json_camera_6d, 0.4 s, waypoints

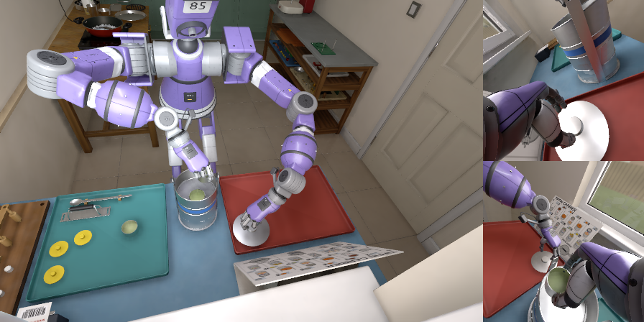R -127 40 836, 6 57 82, 66 59 -46, 32, tips 15 14 124, 15 78 125, 6 44 63, -11 43 56. L 45 219 910, -10 68 73, 85 -32 41, 52, tips 15 -14 124, 24 -81 125, 6 -80 125, -10 -40 67. Base. Camera 879, 10 -68 -73
{"right": {"position": [-0.127, 0.040, 0.836], "rotation": [0.750, -0.567, 0.340, 0.658, 0.595, -0.462], "gripper": 0.032, "thumb": [0.015, 0.014, 0.124], "index": [0.015, 0.078, 0.125], "middle": [0.006, 0.044, 0.063], "ring": [-0.011, 0.043, 0.056]}, "left": {"position": [0.045, 0.219, 0.910], "rotation": [-0.512, -0.664, 0.545, 0.854, -0.320, 0.411], "gripper": 0.052, "thumb": [0.015, -0.014, 0.124], "index": [0.024, -0.081, 0.125], "middle": [0.006, -0.080, 0.125], "ring": [-0.010, -0.040, 0.067]}, "base": [0.000, 0.000, 0.000]}

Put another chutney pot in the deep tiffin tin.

{"right": {"position": [-0.129, 0.046, 0.841], "rotation": [0.750, -0.568, 0.339, 0.659, 0.595, -0.461], "gripper": 0.017, "thumb": [0.015, 0.023, 0.123], "index": [0.015, 0.069, 0.125], "middle": [0.006, 0.044, 0.063], "ring": [-0.011, 0.043, 0.056]}, "left": {"position": [0.045, 0.219, 0.910], "rotation": [-0.510, -0.665, 0.545, 0.855, -0.320, 0.408], "gripper": 0.052, "thumb": [0.015, -0.013, 0.124], "index": [0.024, -0.080, 0.125], "middle": [0.006, -0.080, 0.125], "ring": [-0.010, -0.040, 0.067]}, "base": [0.000, 0.000, 0.000]}
